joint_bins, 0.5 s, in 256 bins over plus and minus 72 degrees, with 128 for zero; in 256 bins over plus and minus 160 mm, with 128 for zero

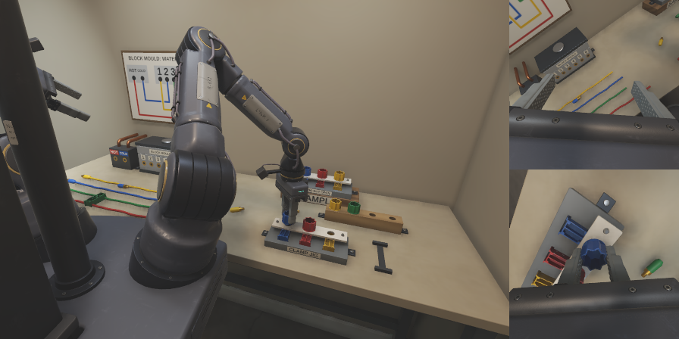R joints -31 60 -80 120 63 48 -20, 354 -349 69, 0 0 -100, 86 51 0, 33. L joints -1 -41 -11 134 14 41 100, 312 239 368, 74 -37 -56, -63 -69 -37, 110. Torso joints 558. Base. Camera -327 -375 491, 91 17 -38, 19 -98 2

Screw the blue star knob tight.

127 142 118 128 140 143 220 3 128 128 128 128 128 128 128 255 127 128 128 128
